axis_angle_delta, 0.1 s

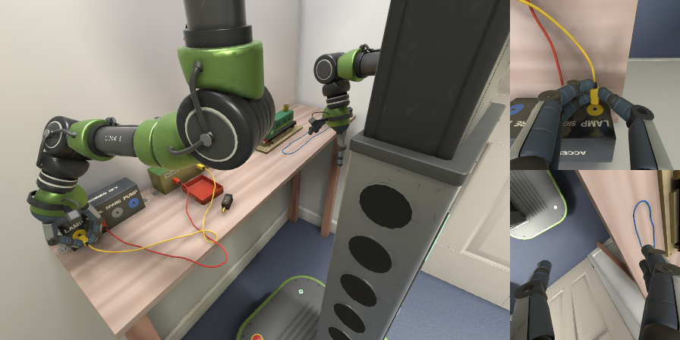R 178 -242 84, 28 -17 -94, 89 -32 32, 126, tips 0 -75 146, 12 74 147, -12 74 147. L 372 424 46, 3 0 -100, -4 100 0, 6, tips 0 12 145, 12 -10 146, -12 -12 147. Base. Camera -183 396 464, 62 -56 -55, -69 -72 -5

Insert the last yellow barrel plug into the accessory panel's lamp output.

right position: 0.0 0.0 0.0; index: 0.0 0.0 0.0; middle: 0.0 0.0 0.0
left position: 1.2 0.2 -0.1; rotation: -0.25 -0.70 -0.67 0.3; gripper: 0.0; thumb: 0.0 -1.2 -0.5; index: 0.0 0.8 -0.3; middle: 0.0 1.1 -0.5
